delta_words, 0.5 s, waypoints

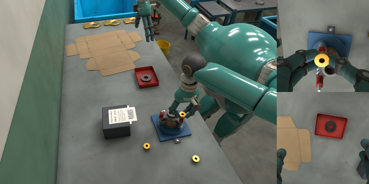R 17 443 874, 0 100 0, 41 0 -91, 126, tips 0 -75 146, 12 74 147, -12 74 147. L 162 592 483, 0 100 1, -96 0 -27, 16, tips 0 17 145, 12 -16 146, -12 -16 146. Base. Camera 715, -1 70 72, 100 1 0

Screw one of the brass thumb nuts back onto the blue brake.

R right 0 L right 2 down 1 away 1 tipnear 1 cw 69 close 15t500479491i500515494m500517493 B500500500
